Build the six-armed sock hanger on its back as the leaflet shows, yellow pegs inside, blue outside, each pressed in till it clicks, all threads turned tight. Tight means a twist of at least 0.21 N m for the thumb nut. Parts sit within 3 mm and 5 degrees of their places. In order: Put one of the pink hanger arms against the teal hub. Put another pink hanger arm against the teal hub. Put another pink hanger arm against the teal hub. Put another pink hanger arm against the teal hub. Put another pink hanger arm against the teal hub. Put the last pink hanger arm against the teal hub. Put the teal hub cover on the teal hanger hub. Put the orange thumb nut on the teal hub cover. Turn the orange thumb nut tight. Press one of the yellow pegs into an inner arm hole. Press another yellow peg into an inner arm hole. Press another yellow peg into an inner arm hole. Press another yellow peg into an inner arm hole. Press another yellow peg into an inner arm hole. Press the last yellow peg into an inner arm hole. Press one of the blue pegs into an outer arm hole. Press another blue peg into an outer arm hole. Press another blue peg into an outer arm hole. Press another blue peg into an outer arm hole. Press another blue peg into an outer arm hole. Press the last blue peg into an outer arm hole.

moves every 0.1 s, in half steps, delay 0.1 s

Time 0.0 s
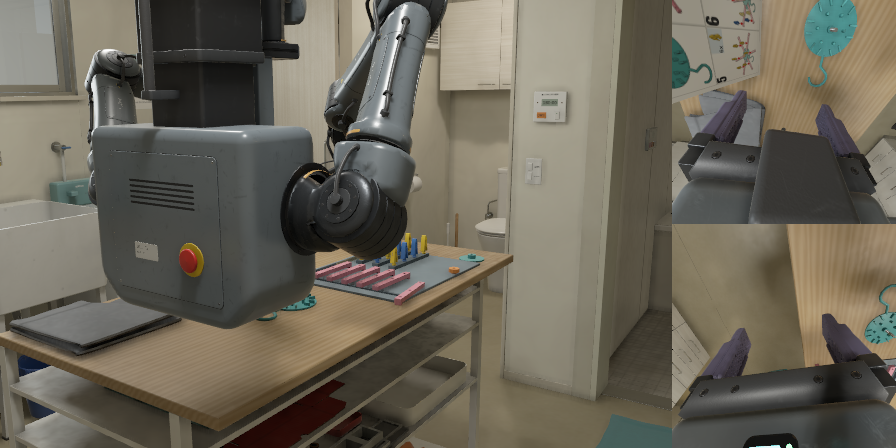C512 R508575584500600500419500558094e529468515 L438578663500600500582500442094e385491613

hold
R500496500 L500496500
R500482500e500482500 L500482500e500482500
R500466500e500464500 L500466500e500466500
R502456501e500456500 L501454503e500456500
R500450500e499456494 L500450500e501454498
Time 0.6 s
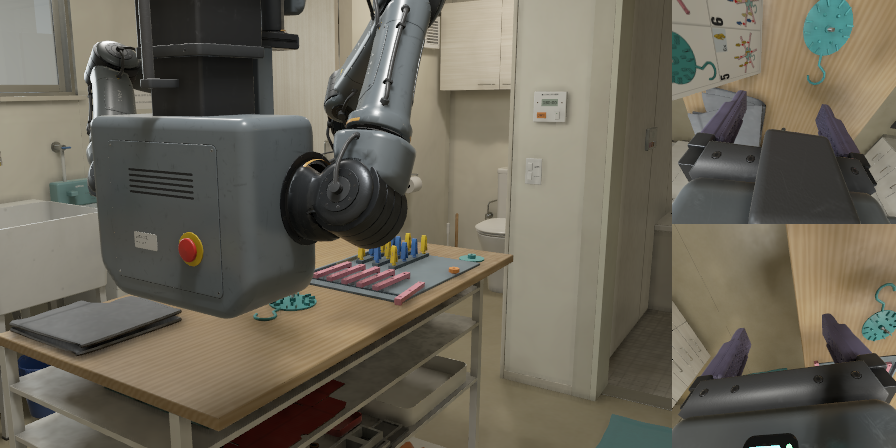C512 R508569584500600500419500558094e529464515 L438572663500600500581500442094e385487613

R500452500e499458497 L500454500e501456498
R500456500e501458498 L500458500e500458500
R500460500e500460500 L500460500e500460500
R500464500e499462502 L500462500e500462500
R500466500e501462503 L498464499e500462500
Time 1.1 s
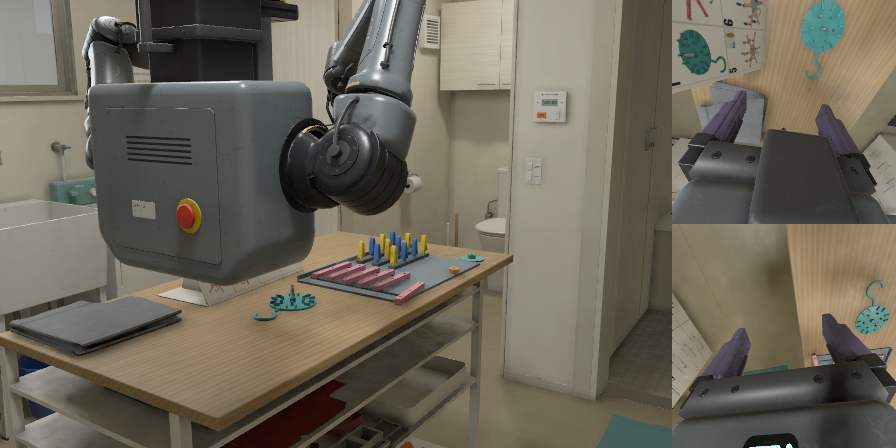C512 R508556584500600500419500558094e528450514 L438558663500600500581500442094e385473612

R500472500e503464507 L500472500e498466503
Re501478506 L500488500e498480503
hold
hold
hold
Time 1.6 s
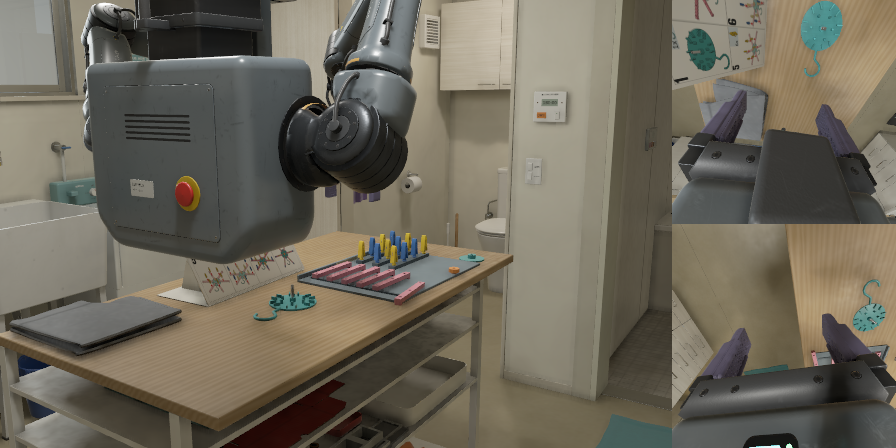C512 R508553584500600500419500558094e529445515 L438555663500600500582500442094e384469613

hold
R500498500
B501498503
B502495509
B504491515
B506486522
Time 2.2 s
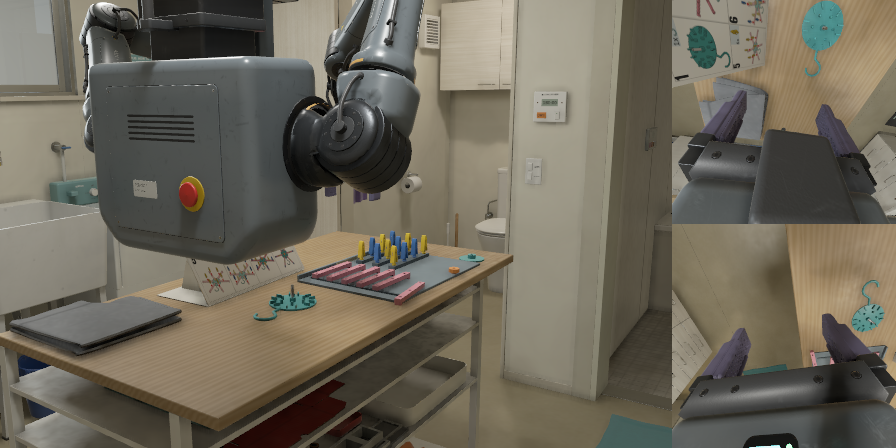C512 R508552585500600500417500556094e531445516 L436555662500600500583500444094e384469611

B508482529
B509479535
B511476540
B513473546
B515469552
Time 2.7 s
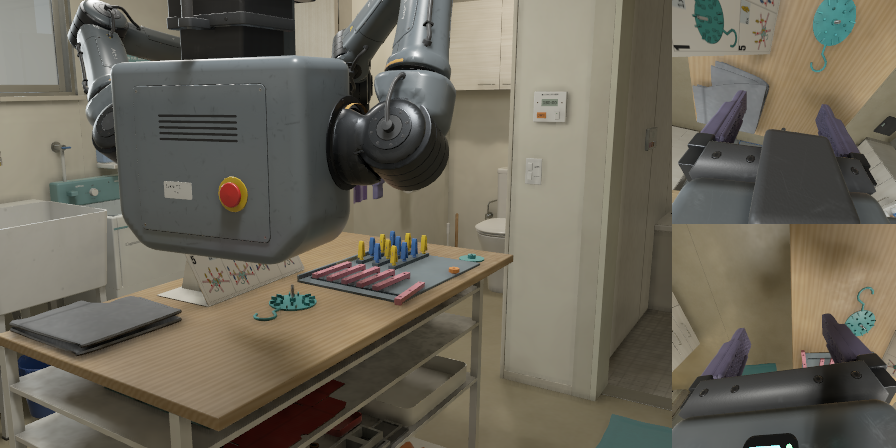C512 R510552590500600500410500544094e541445525 L427555656500600500590500457094e383469598

B516466557
B517464561
B519461565
B520459569
B521457573
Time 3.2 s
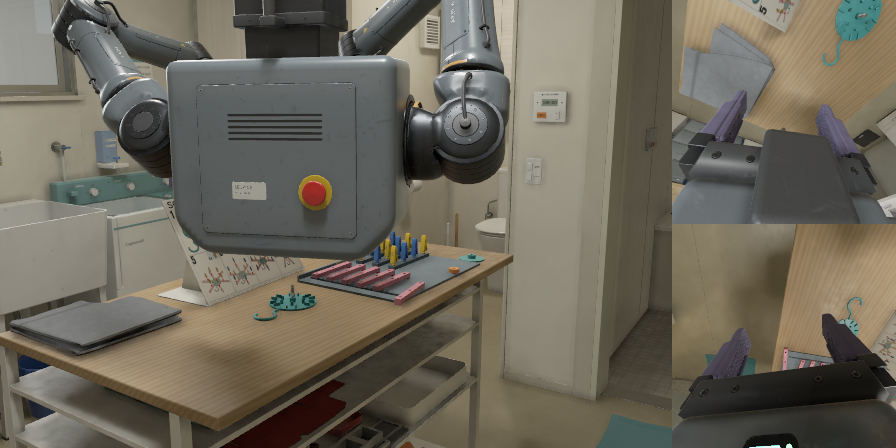C512 R510552598500600500402500521094e556445544 L414555643500600500598500480094e385469575

B522455576
B523454578
B524453580
B525452581
B525452582
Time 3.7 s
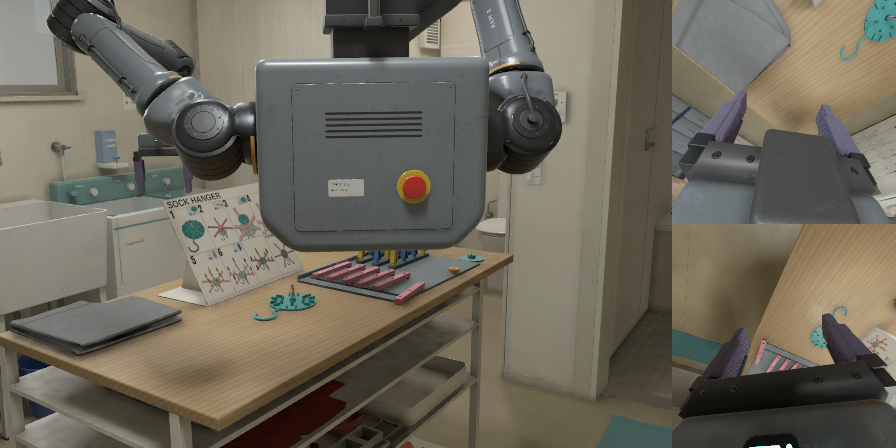C512 R507552609500600500400500490094e568445571 L402555623500600500599500510094e395469550

B524452582
B524452582
B524452581
B524453580
B523454578
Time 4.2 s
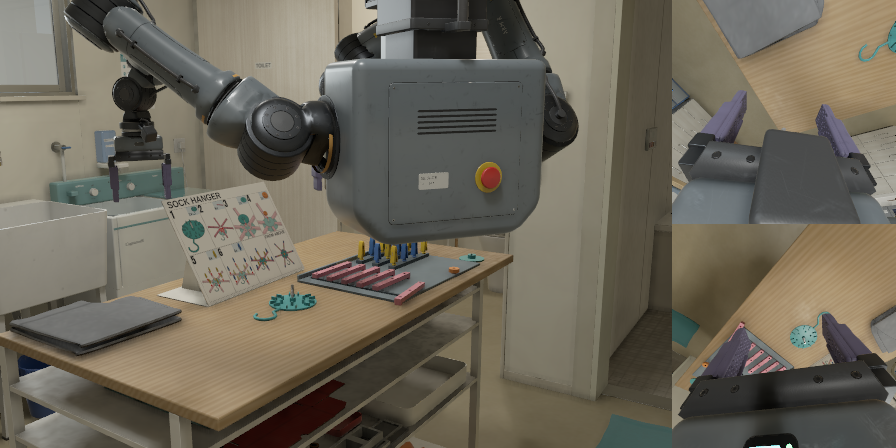C512 R501552619500600500409500459094e571445602 L397555599500600500591500541094e413469527

B522455576
B521457573
B520459570
B519461566
B518463561
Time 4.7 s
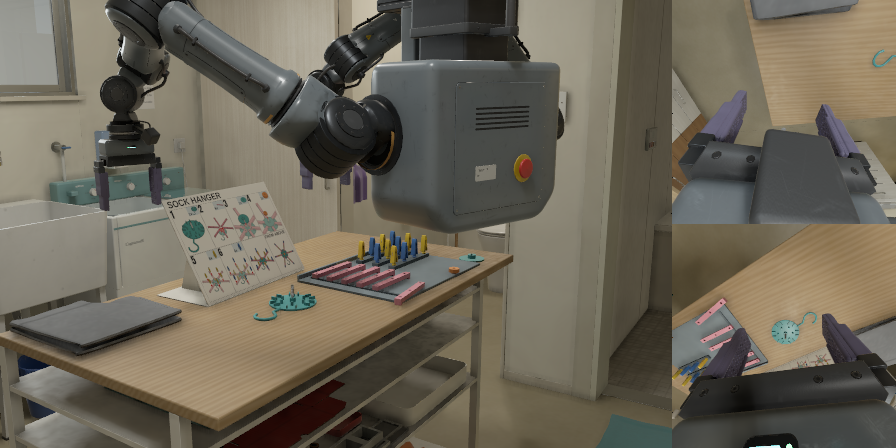C512 R494552626500600500423500436094e565445629 L399555578500600500576500565094e435469513

B516466556
B515470552
B513473547
B511476541
B509479534
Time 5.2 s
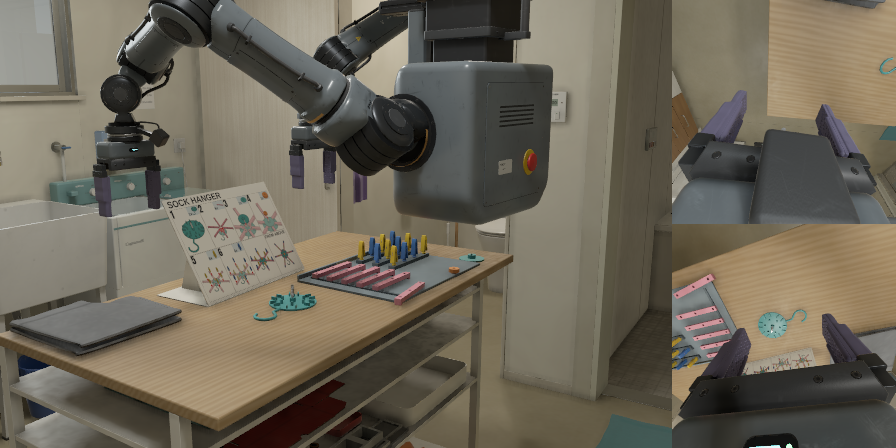C512 R488552629500600500436500423094e558445643 L404555565500600500564500577094e448469508

B508482528
B506486522
B504491516
B502495510
hold
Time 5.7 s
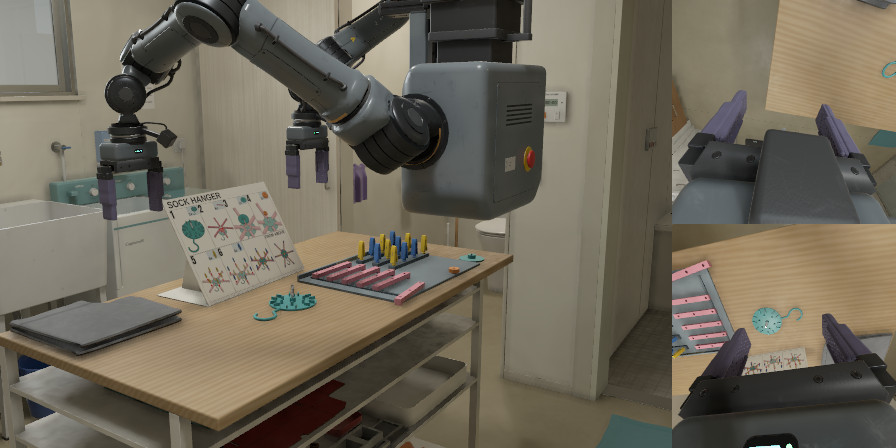C512 R485552630500600500443500418094e553445652 L407555559500600500556500583094e458469506

hold
hold
hold
R506506506500512500460
R514514511500526500460
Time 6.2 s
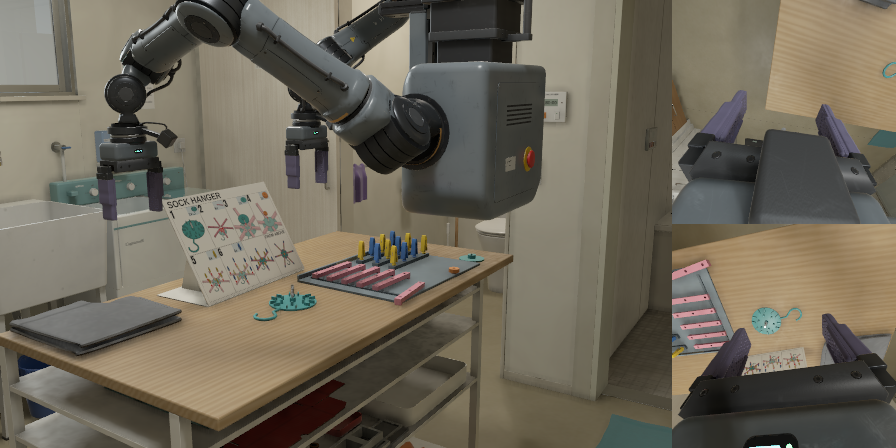C512 R485553631500600500441500420094e553445653 L407555558500600500556500583094e458469506

R525524521500546500460e498518551
R532534528500566500500e500524567
R538540534500578500500
R542542534500582500460
R544542536500584500463
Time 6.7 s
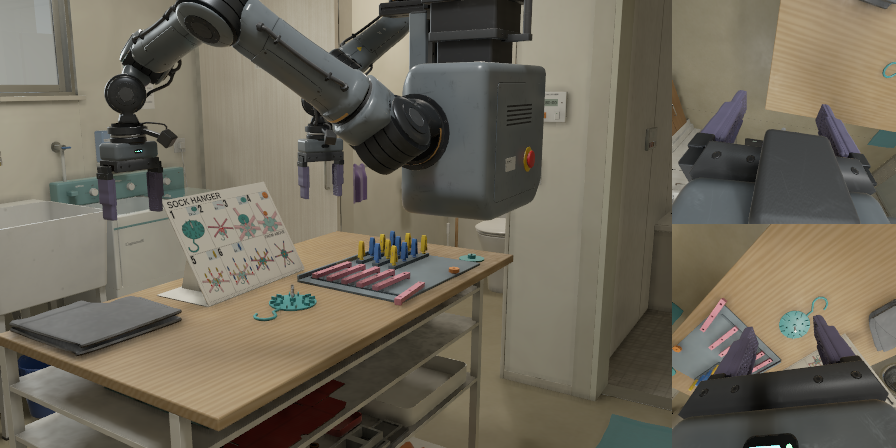C512 R493561637500600500407500463066e553450665 L407555558500600500556500583094e458469506

R543544537500584500500
R543544537500584500500
R544542536501584498500e509540563
R542542534501584498500
R541544536500586500500e514554566
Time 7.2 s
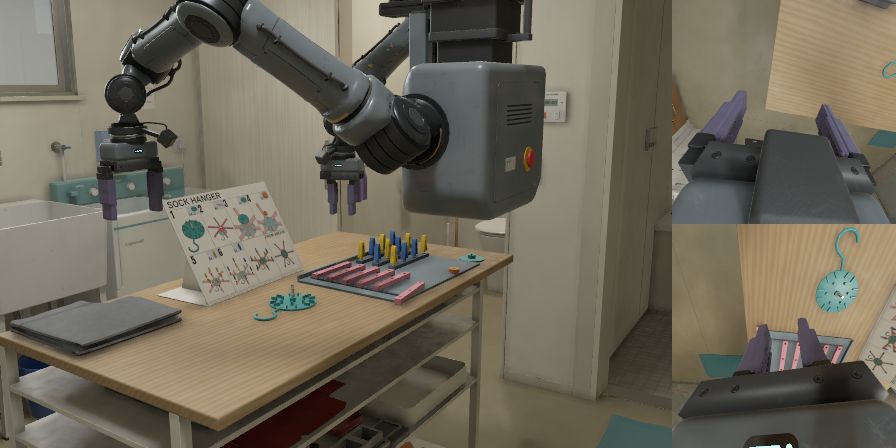C512 R505573647500600500409500542036e556458681 L407555558500600500556500583094e458469506

R543544537500586500500e520564572
R543544537500584500500e523566567
R543544537502584501500e525564557
R543542537503584499500e531566556
R542542534501584498500e536566552
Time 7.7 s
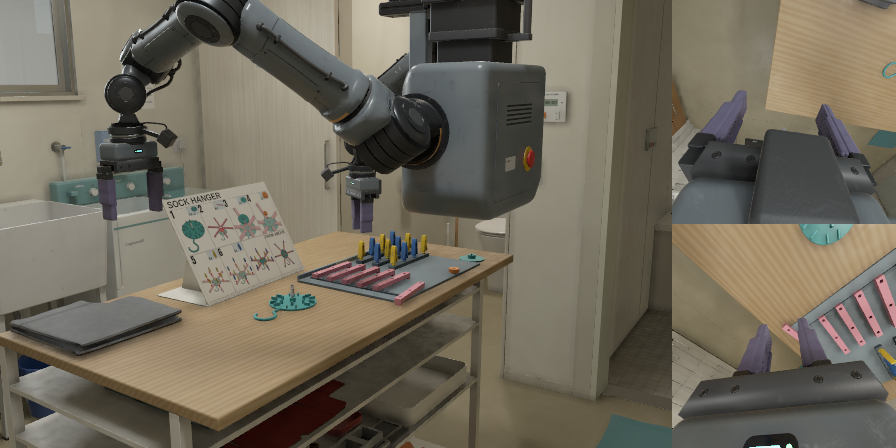C512 R517585657500600500469500595036e563475700 L407555558500600500556500583094e458468506

R542544534500584500500e542566546
R544544536500584500500
R543544537500584500500e549558534
R543542537500584500500e554562530
R544544536500584500500
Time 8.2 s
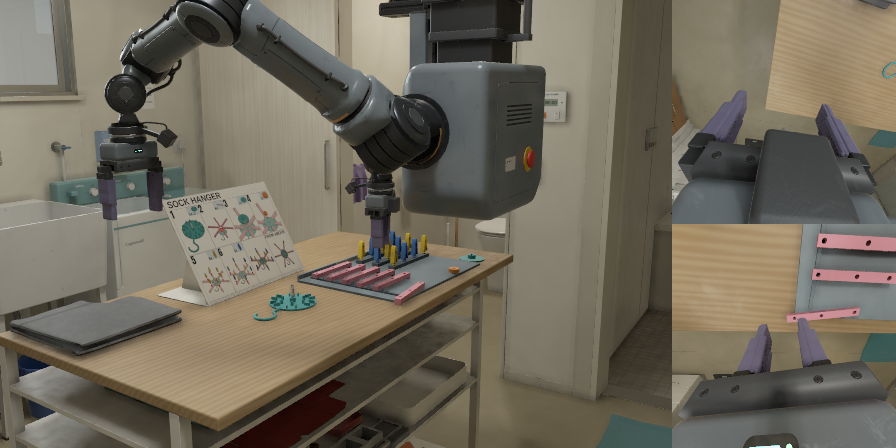C512 R531599668500600499556501583036e579497713 L407555558500600500556500583094e458468506

R543544537501584498500
R541542536501584498500e555548514
R541542536502584501500e564554511
R544544536502586501500
R544546536500586500500
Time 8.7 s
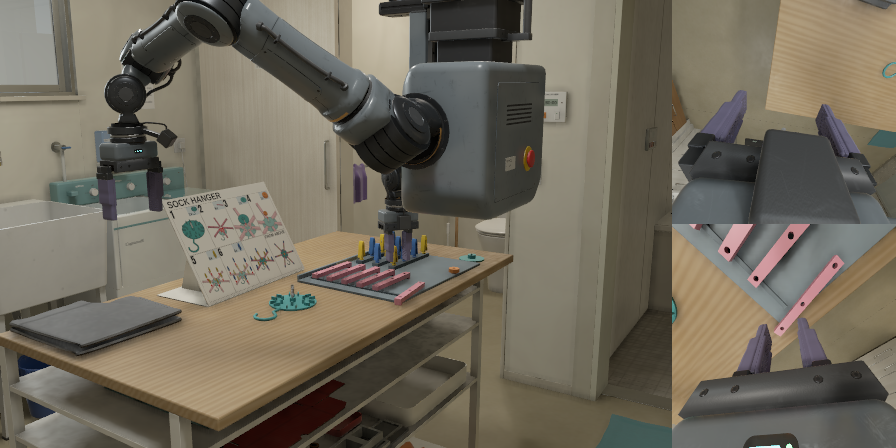C512 R543611678500600500599500516036e596510717 L407555558500600500556500583094e458469506

R541548536500582500500e563544498
R538556534500576500500e558544495
R534562529500566500500e548542493
R521552519500540500500e523532494
R508536505500514500500
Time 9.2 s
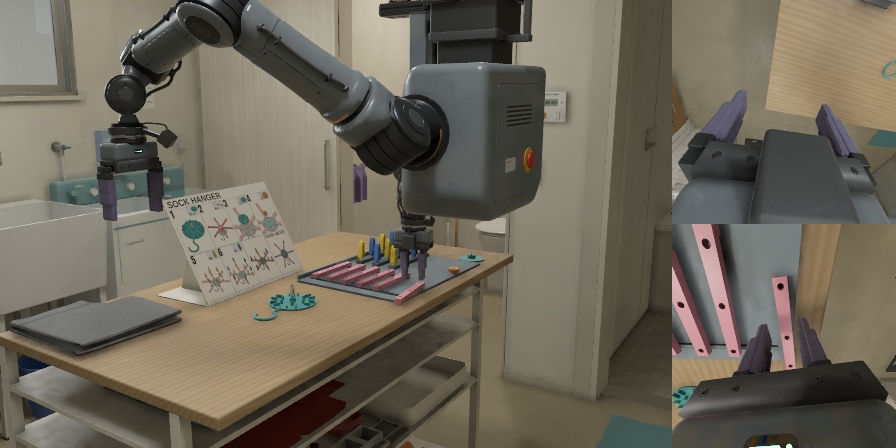C512 R552625686500600499589500455036e609520716 L407555558500600500556500583094e458469506

R500518500502502501500
hold
R500500500
hold
R498502499500500500464
R497514498
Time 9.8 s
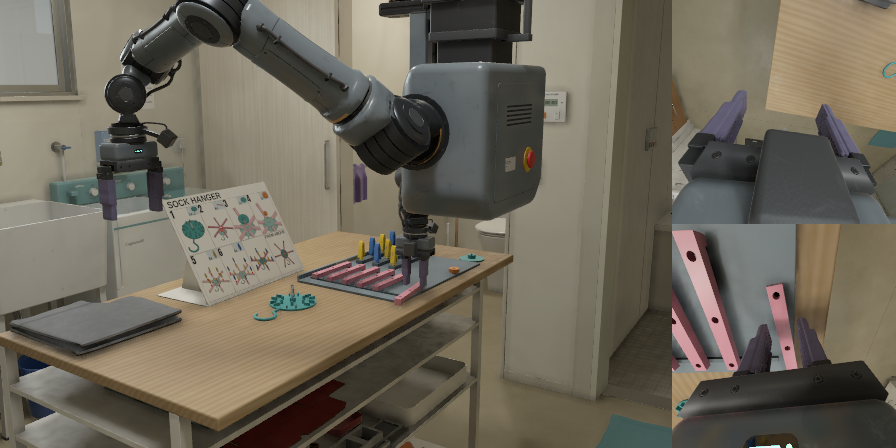C512 R553628686500600500588500452036e609522716 L407555558500600500556500583094e458469506

R497524498
R498518499
R498506499
hold
hold
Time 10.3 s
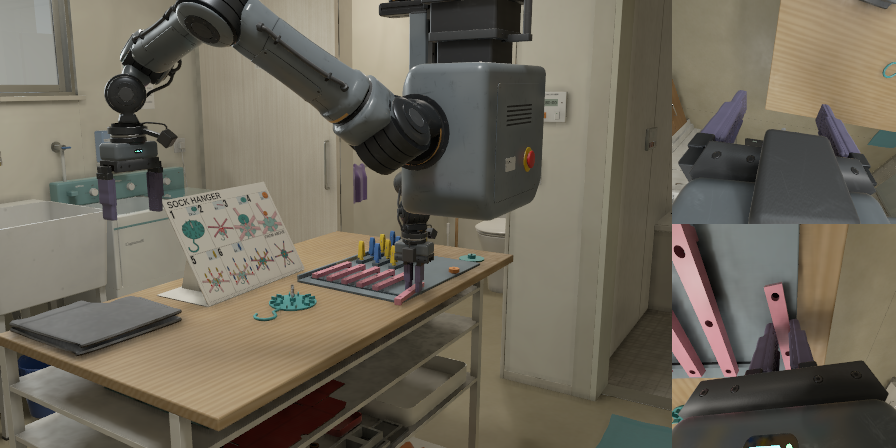C512 R552632686500600500588500452017e607523716 L407555558500600500556500583094e458469506

hold
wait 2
R500486500
R494468498
R470456488500496500500
R444452473500490500500
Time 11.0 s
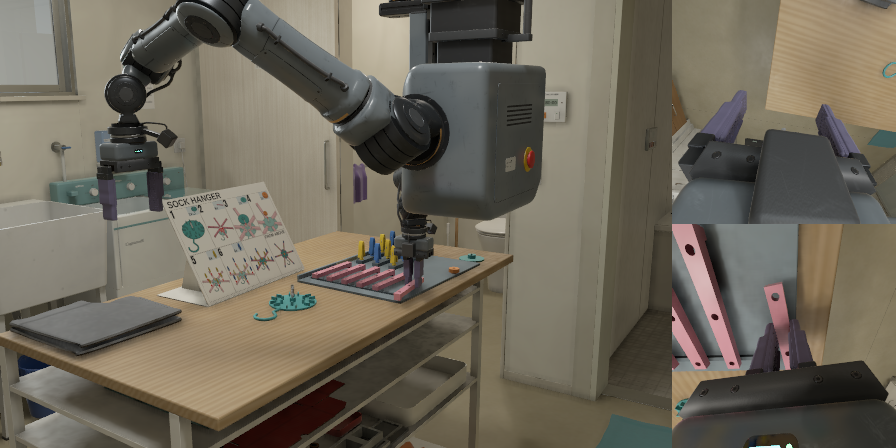C512 R549626685499600500588501453017e606521716 L407555558500600500556500583094e458469506

R422466462500486500500
R412484455498484499500e378488497
R406496453498484499500
R403498454500484500500
R405500452500482500500
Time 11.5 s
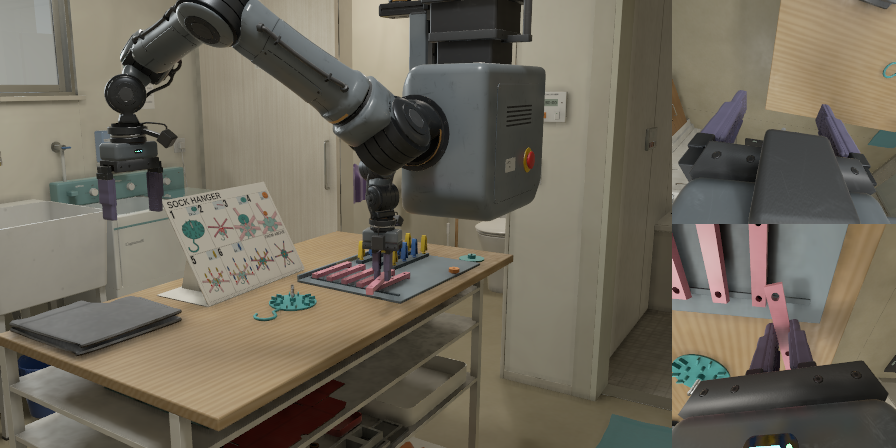C512 R525621673500600500594500467017e575519715 L407555558500600499556500583094e458469506

R405500452500482500500
R406500453499484502500
R406498453499484502500e410496456
R406500453500482500500
R403500454502482501500
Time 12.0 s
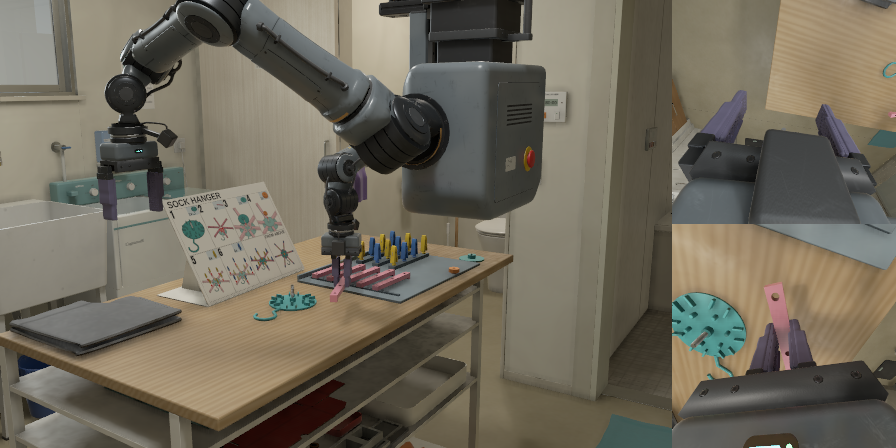C512 R498621661501600500599499483017e547520704 L407555558500600499556501583094e458468506

R406500453502484501500
R406502453499484502500
R413514458499486502500
R426524464500488500500
R453530477500492500500
